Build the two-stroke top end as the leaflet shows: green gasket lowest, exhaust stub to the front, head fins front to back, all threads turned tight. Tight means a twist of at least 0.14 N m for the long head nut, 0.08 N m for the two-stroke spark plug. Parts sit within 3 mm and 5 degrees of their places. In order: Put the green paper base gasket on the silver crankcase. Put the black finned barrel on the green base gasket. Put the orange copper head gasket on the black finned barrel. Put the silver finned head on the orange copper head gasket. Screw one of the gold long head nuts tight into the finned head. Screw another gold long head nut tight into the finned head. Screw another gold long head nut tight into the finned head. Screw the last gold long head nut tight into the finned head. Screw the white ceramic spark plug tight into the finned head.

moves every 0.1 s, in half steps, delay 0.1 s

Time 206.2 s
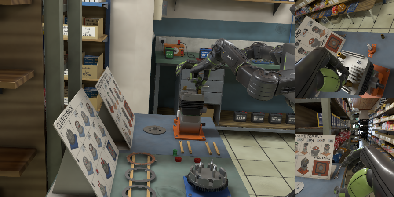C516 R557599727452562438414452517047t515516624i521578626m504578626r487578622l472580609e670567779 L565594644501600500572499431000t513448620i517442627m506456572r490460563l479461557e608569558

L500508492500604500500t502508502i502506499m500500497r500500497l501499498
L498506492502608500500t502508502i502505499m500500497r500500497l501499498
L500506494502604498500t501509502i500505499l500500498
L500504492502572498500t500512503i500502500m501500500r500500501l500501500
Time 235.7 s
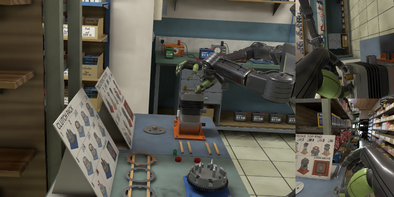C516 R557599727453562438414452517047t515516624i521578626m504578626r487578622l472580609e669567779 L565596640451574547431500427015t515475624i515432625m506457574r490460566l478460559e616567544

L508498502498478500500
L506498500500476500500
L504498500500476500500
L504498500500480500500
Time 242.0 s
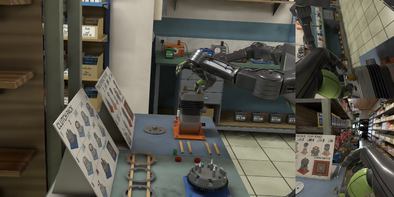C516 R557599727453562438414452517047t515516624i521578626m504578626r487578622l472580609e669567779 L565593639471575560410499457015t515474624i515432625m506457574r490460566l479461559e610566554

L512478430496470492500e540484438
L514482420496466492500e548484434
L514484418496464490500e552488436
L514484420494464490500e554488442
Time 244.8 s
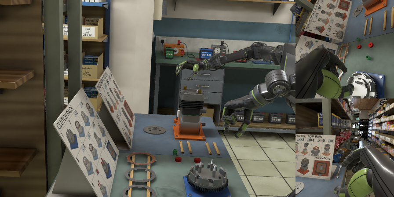C516 R557599726453562438414452517047t515516624i521578626m504578626r487578622l472580609e669567779 L577602529478597491564508423016t515475624i515431626m506457574r490460566l479461559e676561512

L508548434506464494500
L510548434506464494500
L508546434508464494500
L508548434508464492500
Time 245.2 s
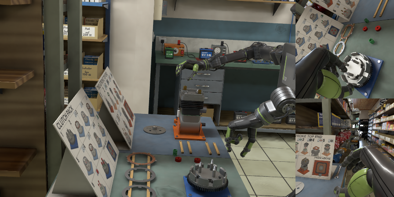C516 R557599726453562438414452517047t515516624i521578626m504578626r487578622l472580609e669567779 L579614513486599492584507447016t515475624i515431626m506457574r490460566l479461559e678562512

L508548434506464492500
L508548434506464494500
L508546434506464494500
L508546436508464492500
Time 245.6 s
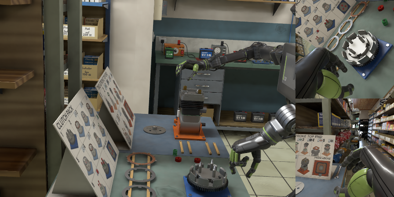C516 R557599726453562438414452517047t515516624i521578626m504578626r487578622l472580609e669567779 L581625498494600496596505472016t515475624i515431626m506457574r490460566l479461559e676562512

L508542442506466494500
L506534452504474496500
L506522468502482496500
L504508488
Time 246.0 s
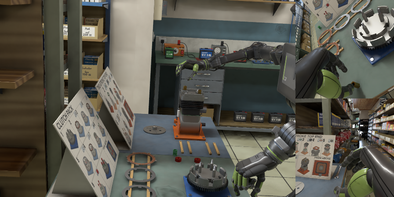C516 R557599726453562438414452517047t515516624i521578626m504578626r487578622l472580609e669567779 L582635486499600500600501495016t515475624i515431626m506457574r490460566l479461559e671564512

hold
hold
hold
hold
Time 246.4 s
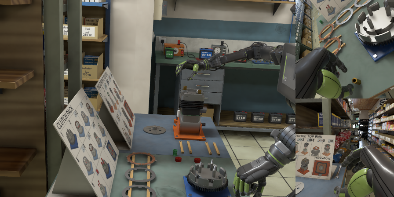C516 R557599726453562438414452517047t515516624i521578626m504578626r487578622l472580609e669567779 L582636484500600500600500499016t515475624i515431626m506457574r490460566l479461559e671565512

L500496504
hold
L500496502
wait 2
L504500502500490500500
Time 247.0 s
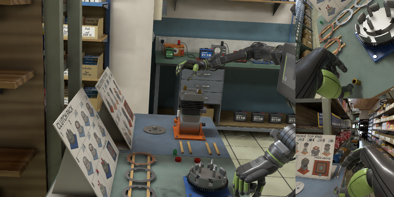C516 R557599726453562438414452517047t515516624i521578626m504578626r487578622l472580609e669567779 L582636484500600500600500499016t515475624i515431626m506457574r490460566l479461559e670565512

L506502504500480500500
L508506504500474500500
L508508504500472502500
L506520504500480502500
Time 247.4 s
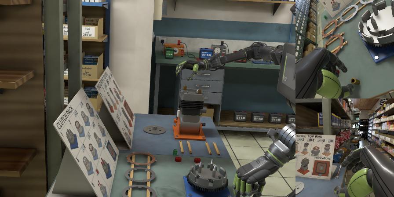C516 R557599726453562438414452517047t515516624i521578626m504578626r487578622l472580609e669567779 L583637485500600500599500511016t515475624i515431626m506457574r490460566l479461559e673564512

L504532502500490500500
L502532502
L502522500
L502510500
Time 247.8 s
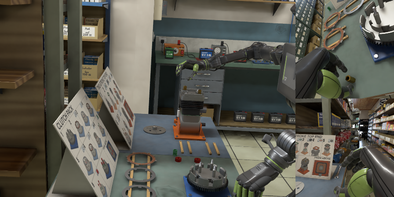C516 R557599726453562438414452517047t515516624i521578626m504578626r487578622l472580609e669567779 L583643485500600501598500521016t515475624i515431626m506457574r490460566l479461559e672565512

hold
hold
Lt500496500i500505500
hold
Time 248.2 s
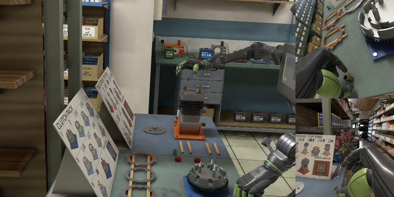C516 R557599726453562438414452517047t515516624i521578626m504578626r487578622l472580609e669567779 L583645485500600500598500521016t515475624i515431626m506457574r490460566l479461559e672565512

Li500506500
Lt500497501i500506500
Lt500497501i500506500
Lt500496500i501506500
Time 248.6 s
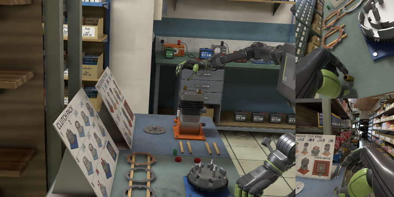C516 R557599726453562438414452517047t515516624i521578626m504578626r487578622l472580609e669567779 L583645485500600500598500521008t515471625i515438626m506457574r490460566l479461559e672565512

Lt500494500i501506500
Lt500494500i501506500
Lt500497499i500504499
Lt501493497i501508497m500500499r500500499l500500499
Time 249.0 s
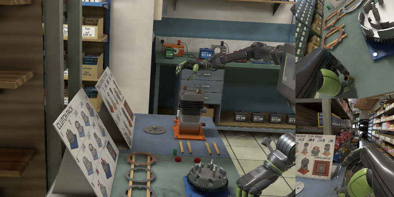C516 R557599726453562438414452517047t515516624i521578626m504578626r487578622l472580609e669567779 L583644485500600500598500521003t515467625i516442627m506457574r490460566l479461559e672565512

Lt501489496i502511495m500500497r500500497l500500497
Lt501487496i502512495
Lt501488496i502511496m500500497r500500497l501499497
Lm500500497r500500497
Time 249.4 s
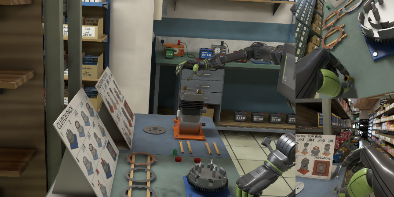C516 R557599726453562438414452517047t515516624i521578626m504578626r487578622l472580609e669567779 L583645485500600500598500521002t515467624i516444625m506457571r490460563l479461556e672565512

Lm500500497l501499498
Lm500500497r500499497l500500498
hold
L502496502t502489497m500500497r500499497l500500498
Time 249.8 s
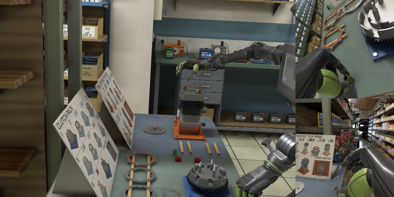C516 R557599726453562438414452517047t515516624i521578626m504578626r487578622l472580609e669567779 L583645485500600500598500521001t515466624i516444626m506456568r490459560l479460554e671565512

L502482502
L500464504m500500497r500499498l500499498
L498450520
L492440542
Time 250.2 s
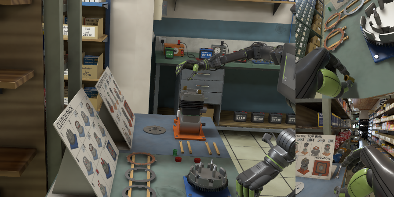C516 R557599726453562438414452517047t515516624i521578626m504578626r487578622l472580609e669567779 L583641485500600500598500521002t515467624i516444626m506456565r490459557l478459552e673565512

L488434564498498500500m500499498r500499499
L484430580
L484430586
L482430586
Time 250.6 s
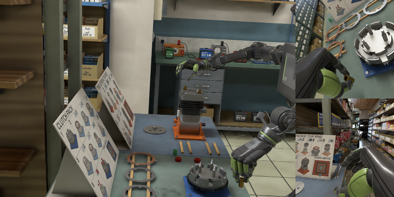C516 R557599726453562438414452517047t515516624i521578626m504578626r487578622l472580609e669567779 L580626500499600500598501521002t515467624i516444626m506455562r490458556l478459551e677562512

L482430586
L482430586
L484430586
L484430586
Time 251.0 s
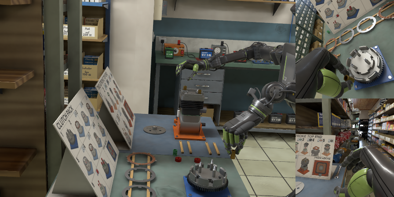C516 R557599726453562438414452517047t515516624i521578626m504578626r487578622l472580609e669567779 L576612518499600500598501522002t515467624i516444626m506455562r490458556l478459551e676562512

L484430586500498500500
L482432586
L482430586
L484430584e434490516
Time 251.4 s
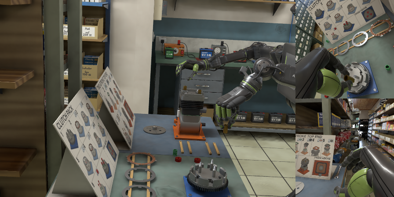C516 R557599726453562438414452517047t515516624i521578626m504578626r487578622l472580609e669567779 L572597537499600500597501523002t515467624i516444626m506455562r490458556l478459551e667562513

L484432586e432482520
L484434588
L482444592500498498500
L480452596
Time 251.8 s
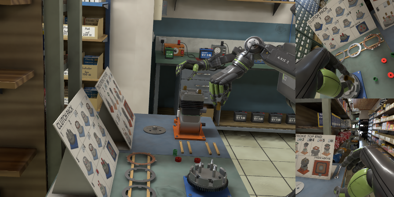C516 R557599726453562438414452517047t515516624i521578626m504578626r487578622l472580609e669567779 L568583556499600500597501523002t515467624i516444626m506455562r490458556l478459551e653559516

L478464602
L479476604e420478550
L481488606
L481496606
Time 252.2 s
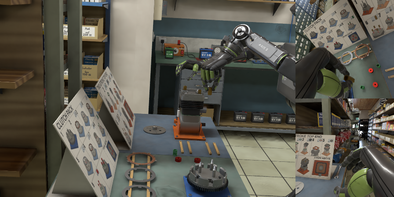C516 R556599727453562438414452517047t515516624i521578626m504578626r487578622l472580609e669567779 L563577578500600500597500523002t515467624i516444626m506455562r490458556l478459551e635555526

L479502606
L479508606
L481514606500498502500e438492576
L480518604e442494582
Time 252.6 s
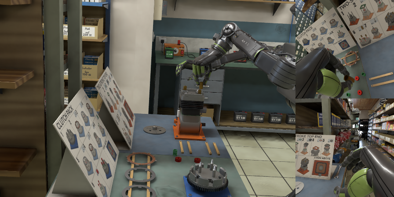C516 R557599727453562438414452517047t515516624i521578626m504578626r487578622l472580609e669567779 L558578601500600499597500524002t515467624i516444626m506455562r490458556l478459551e619553541

L480522602e448498584
L480528602502500500500
L480530600
L482530596
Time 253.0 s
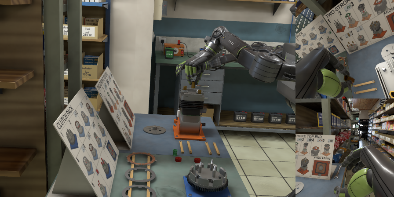C516 R557599727453562438414452517047t515516624i521578626m504578626r487578622l472580609e669567779 L553583624500600499597500525002t515467624i516444626m506455562r490458556l478459551e608553559

L484526582
L488518562
L496510532
hold
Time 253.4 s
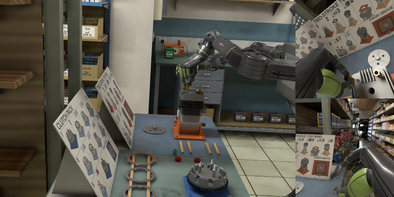C516 R557599727453562438414452517047t515516624i521578626m504578626r487578622l472580609e669567779 L550589641500600499597500524002t515467624i516444626m506455562r490458556l478459551e602555575

hold
hold
hold
hold
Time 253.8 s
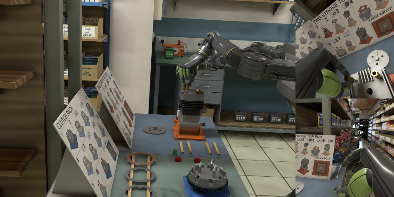C516 R557599727453562438414452517047t515516624i521578626m504578626r487578622l472580609e669567779 L550589641500600500597500524002t515467624i516444626m506455562r490458556l478459551e602555576

L502498498500498500500
L502498496
L504498496500500500500
L504498496
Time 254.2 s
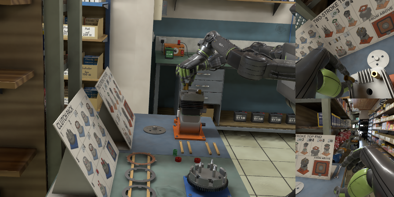C516 R557599727453562438414452517047t515516624i521578626m504578626r487578622l472580609e669567779 L550589641500600500597500525002t515467624i516444626m506455562r490458556l478459551e602555576

Lt503489497
hold
L502498498500500502500
L502500496500500504500
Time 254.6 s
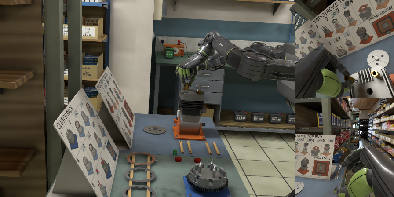C516 R557599727453562438414452517047t515516624i521578626m504578626r487578622l472580609e669567779 L550589641500600500597500525002t516467624i516444626m506455562r490458556l478459551e602555576

L502504496498500504500
L502506496498500504500e500498500
L502508498e500496502
L502508498e500502500
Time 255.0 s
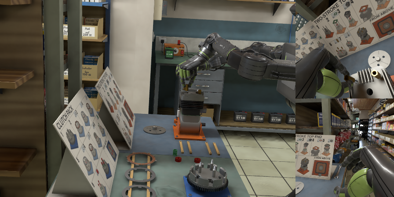C516 R557599727453562438414452517047t515516624i521578626m504578626r487578622l472580609e669567779 L550590640497600498597503525002t517467624i516444626m506455562r490458556l478459551e602555576

L502508498
L502506496
L502508496
L502510498
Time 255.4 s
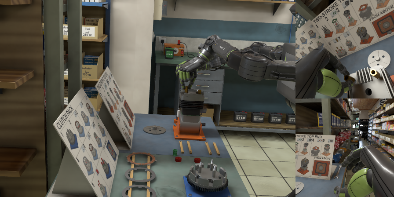C516 R557599727453562438414452517047t515516624i521578626m504578626r487578622l472580609e669567779 L550593640497600498597503525002t517467624i516444626m506455562r490458556l478459551e602556575

L502508498
L504508498t500489497
L504506498
L502502498
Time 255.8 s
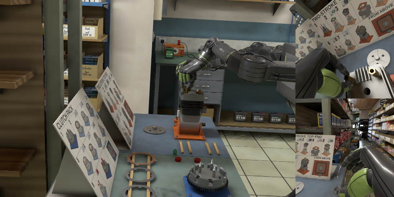C516 R557599727453562438414452517047t515516624i521578626m504578626r487578622l472580609e669567779 L550595640497600498597504525002t516466624i516443626m506455562r490458556l478459551e602557575

L502498498
hold
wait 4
L504498498502538498500t501487496i502514494m500500501
L504498498504576494500t502480493i503521491
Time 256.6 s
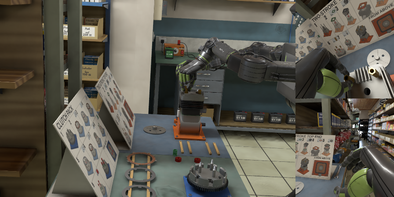C516 R557599727453562438414452517047t515516624i521578626m504578626r487578622l472580609e669567779 L549595641497600498597503522002t515466624i516443626m506455562r490458556l478459551e602558575

L504498498502592494500t503479492i504522490
L504498500502594498500t503478492i503523489
L504498500502594500500t504479492e514516462
L504498498502594500500i504523490m500500499
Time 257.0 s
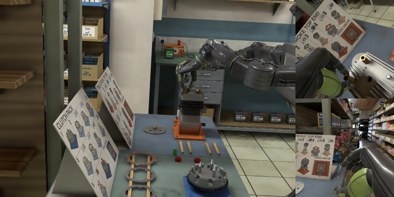C516 R556599727453562438414452517047t515516624i521578626m504578626r487578622l472580609e669567779 L550595641500600500590500456001t515466624i516444625m506455563r490458556l478459551e605561563

L502498496502594500500
L502498496502594500500
L502498496502594500500
L502498496502594500500
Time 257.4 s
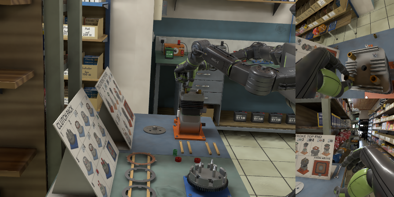C516 R557599727453562438414452517047t515516624i521578626m504578626r487578622l472580609e670567779 L549595641500600500541500409001t516465624i516443626m506455562r490458556l478459551e606565562

L502498496502594500500
L502498498502588500500t501484495i503518493
L504498496500560500500t500495499i501506498
L504498496498528500500t499501500i499499500
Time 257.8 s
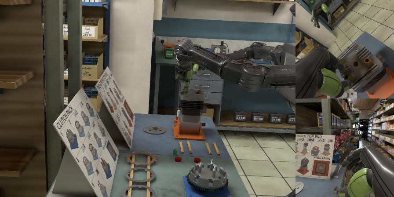C516 R557599727453562438414452517047t515516624i521578626m504578626r487578622l472580609e669567779 L549595641500600501484501401001t517466624i517443626m506455562r490458556l478459551e602566576

L504498496498512500500t500503500i499497500
L504498496500502500500t499505500i499496500
L502498496500468500500t499506500i499493499m500501505r500500503l500500503e504504466
L502498498498432500500t499502500m500501504r500501504l500501503
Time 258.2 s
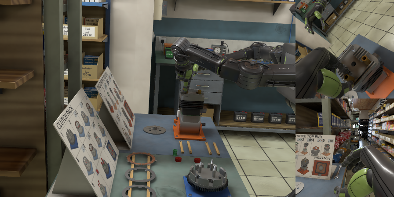C516 R557599727453562438414452517047t515516624i521578626m504578626r487578622l472580609e669567779 L549595641500600500473500404008t517470624i516439626m506455563r490458556l478459551e601564581

L504498496500414500500t499500500i499497500m500501507r500502507l501502506
L504498498502410500500m500500504r500501504l500501503
L504496498502410500500r500500503l500500503
L504496500500410500500m500500502r500500502l500500502e514476464
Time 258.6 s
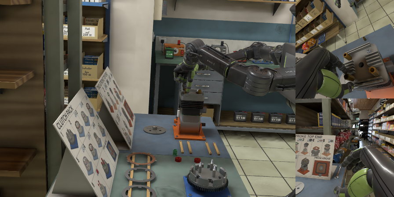C516 R557599726453562438414452517047t515516624i521578626m504578626r487578622l472580609e669567779 L549595640500600500535500406011t516471624i515434626m506457570r490459563l478460556e605566565

L504498500500412500500m500500502
L504498500500412500500m500500502r500500502
L504498498500410500500m500500502r500500502l501500501
L502498498500408500500t500495500i501507500m500500503
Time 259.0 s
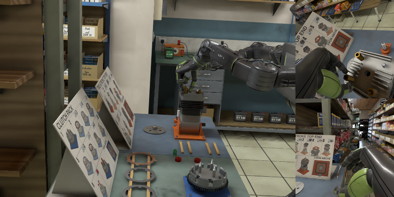C516 R557599727453562438414452517047t515516624i521578626m504578626r487578622l472580609e669567779 L550595641500600500585500447010t516471624i515434626m507457572r490459565l478460558e606561560

L502498498500400500500e482476554
L502498500500400500500t500495500i501507500
L502496498500430500500t500495500i500502499
L504496498500466500500t500495499i501507498
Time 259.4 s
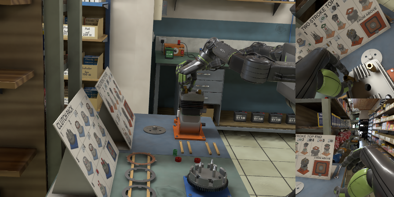C516 R557599727453562438414452517047t515516624i521578626m504578626r487578622l472580609e669567779 L550595641499600501600501507004t515467625i516440626m507457574r490459566l479460559e603557570

L504498496500484498500t501487495i502515494m500500497r500500497l500500498
L502498496500496498500t502480492i504522491
L502498498500534500500t502479491i504523490m500500497r500500497l500500497
L504498498500572500500t502478491m500500497r500500497e514506448
